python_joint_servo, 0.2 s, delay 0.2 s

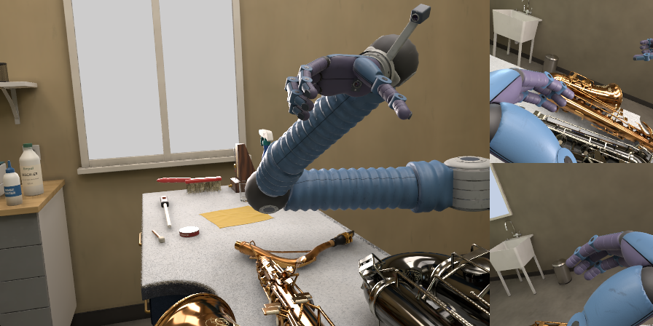R joints 96 60 -46 121 41 -89 117, 732 -332 397, 80 41 -44, 53 -82 20, 102, tips 15 -17 141, 23 100 142, 6 100 142, -10 101 137. L joints 83 35 -31 129 76 -77 97, 540 5 347, -10 -87 -49, -99 14 -4, 116, tips 15 27 139, 23 -111 142, 6 -111 142, -11 -111 137. Torso joints 233. Camera 1252 -172 415, -84 -52 -16, -52 85 -5
right.servo_j([1.671, 1.044, -0.807, 2.116, 0.709, -1.545, 2.045])
right.gripper.move(0.102)
right.move_thumb(0.015, -0.017, 0.141)
right.move_index(0.023, 0.100, 0.142)
right.move_middle(0.006, 0.100, 0.142)
right.move_ring(-0.010, 0.101, 0.137)
left.servo_j([1.456, 0.614, -0.535, 2.248, 1.334, -1.349, 1.701])
left.gripper.move(0.116)
left.move_thumb(0.015, 0.027, 0.139)
left.move_index(0.023, -0.111, 0.142)
left.move_middle(0.006, -0.111, 0.142)
left.move_ring(-0.011, -0.111, 0.137)
torso.move(0.233)

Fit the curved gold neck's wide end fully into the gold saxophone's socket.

right.servo_j([1.583, 1.253, -0.861, 2.271, 0.548, -1.351, 1.883])
right.gripper.move(0.071)
right.move_thumb(0.015, 0.000, 0.143)
right.move_index(0.023, 0.083, 0.142)
right.move_middle(0.006, 0.082, 0.142)
right.move_ring(-0.010, 0.083, 0.137)
left.servo_j([1.454, 0.614, -0.535, 2.247, 1.334, -1.348, 1.699])
